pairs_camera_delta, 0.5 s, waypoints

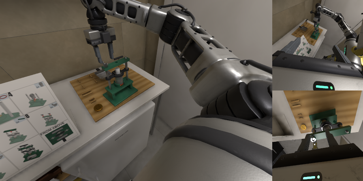R -142 -152 466, 1 74 68, 71 -48 52, 52. L -371 -74 -56, 45 -15 88, 86 35 -38, 110. Base. Head -42 43. Camera 465, 0 -73 -68

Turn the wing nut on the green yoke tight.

R: position x=+42 y=+6 z=-3 rotation rx=+0.1 ry=+0.0 rz=+0.2 grip=-1 | L: position x=+2 y=+0 z=+0 rotation rx=+0.0 ry=+0.0 rz=+0.0 | head pan=+0.5 tilt=-0.5
